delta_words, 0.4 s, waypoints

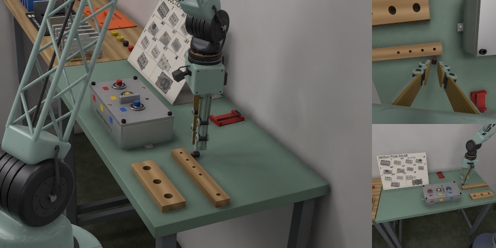R 80 811 1468, 0 100 0, -21 0 98, 24. Base. Camera 869, 2 46 89, 100 -5 0

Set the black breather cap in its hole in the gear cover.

R left 1 down 5 open 8 B500500500
